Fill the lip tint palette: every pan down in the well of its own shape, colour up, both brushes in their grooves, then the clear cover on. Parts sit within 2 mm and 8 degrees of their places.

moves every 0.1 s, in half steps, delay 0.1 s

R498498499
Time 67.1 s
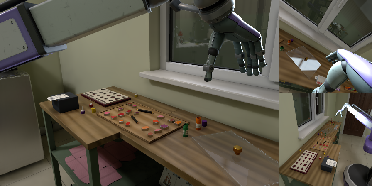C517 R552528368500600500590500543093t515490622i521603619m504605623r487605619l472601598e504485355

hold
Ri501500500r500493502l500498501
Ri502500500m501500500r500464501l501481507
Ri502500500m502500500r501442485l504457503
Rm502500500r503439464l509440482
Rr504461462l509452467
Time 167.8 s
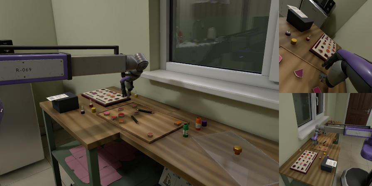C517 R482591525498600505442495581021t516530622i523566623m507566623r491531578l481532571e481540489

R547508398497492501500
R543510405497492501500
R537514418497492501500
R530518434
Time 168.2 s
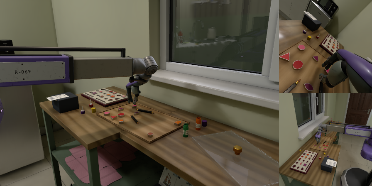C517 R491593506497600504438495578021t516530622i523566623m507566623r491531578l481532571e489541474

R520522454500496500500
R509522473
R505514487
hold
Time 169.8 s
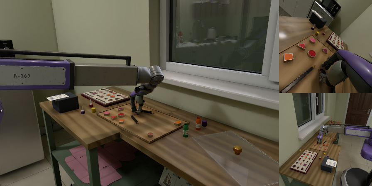C517 R494602498497600503437496577018t515531622i524563623m507565623r491531578l481532571e494549466

Rt500505500i500495499m500494500
R499500497t500502499i500499500m500499500
Rt501504498m500499499r500500498l501500499
Rr500499497l501500498
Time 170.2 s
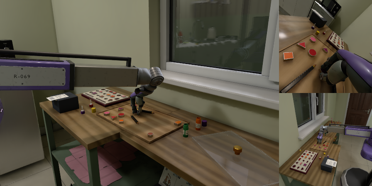C517 R494603498497600504436495577012t514533623i524559622m507561624r491531578l481532571e494550466

Rr500499497l501500498
Rr500499497l501500498
hold
hold
R499486497
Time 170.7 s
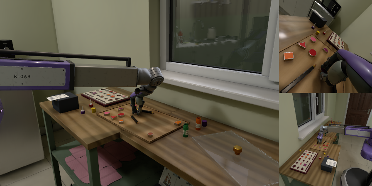C517 R494603498497600504436495577011t515534622i524560622m507561623r491530575l482532567e494550466

R497474501500502500500
R490462511500508500500
R479458523500514500500
R462462541500524500500
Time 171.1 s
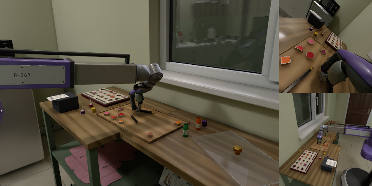C517 R493598499497600504439495579011t515534622i524560622m507561623r491530575l482532567e493547466

R451468555500534500500
R442476567500540500500
R441482569503542499500
R441486569503542499500
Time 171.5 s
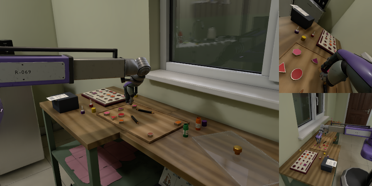C517 R484593511498600503458496591011t515534622i524560622m507561623r491530575l482532567e481541471

R442488567503542499500
R442490567500542500500
R441492569500540500500
R441494569503540499500
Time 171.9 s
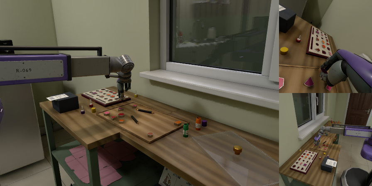C517 R473591524499600504485496599011t515534622i524560622m507561623r491530575l482532567e464540478

R441494569503540499500
R442496567503542499500
R442496567501542498500
R442498567501540498500
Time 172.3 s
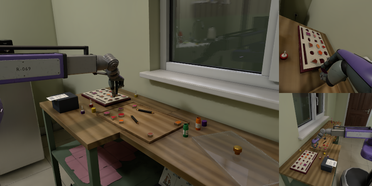C517 R462590538500600504512496599011t515534622i524560622m507561623r491530575l482532567e447539488

R441498569501540498500
R441500569503540499500
R441502569502542501500
R441504569502542501500
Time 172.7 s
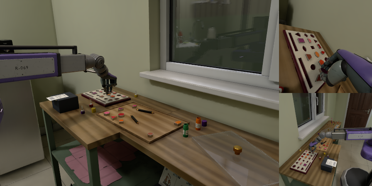C517 R451590551502600504539496592011t515534622i524560622m507561623r491530575l482532567e431539500

R441504569500542500500
R441506569501540498500
R445510566501540498500
R449514559500536500500
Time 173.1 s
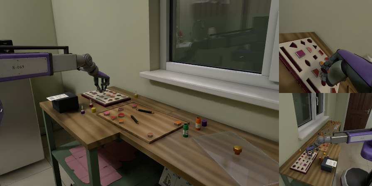C517 R440592565503600503562496578011t515534622i524560622m507561623r491530575l482532567e416540514

R456518549500532500500
R472522533500520500500
R484522517502510501500
R495514504
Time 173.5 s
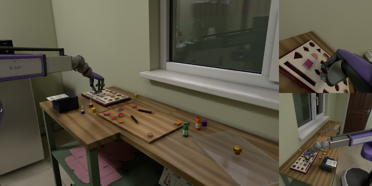C517 R432596574504600502576496565011t515534622i524560622m507561623r491530575l482532567e404544527

hold
R501498498500500500500
hold
hold
R499498497
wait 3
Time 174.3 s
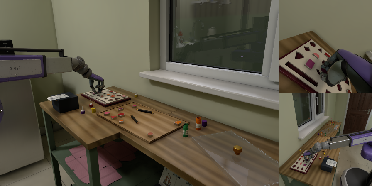C517 R432598574503600503576496565011t515534622i524560622m507561623r491530575l482532567e404545528

hold
R498502499504504497500
R495506502504506497500t500502500
R495510502504506497500t500501500m500499500
R498508499t500499500i500501500m500501500r500501500
R501506498r500500501
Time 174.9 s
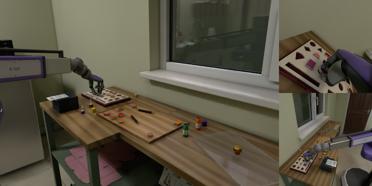C517 R431599575504600505578494562012t515534622i524560622m507561623r491530575l482532567e402547528

R501504498m500502500r500499500
Rt500499500i500502500r500499500
Rt500497500i500503501m500503500r500500499
Rt500496500m500502500
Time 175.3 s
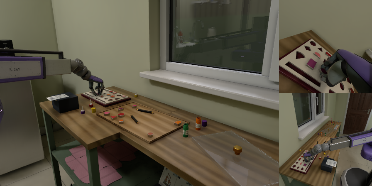C517 R431600575505600505578493562014t515533622i524561623m507563623r492530576l482532567e402548528

hold
Rt500496500
hold
Rt501496501
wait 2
R500486496
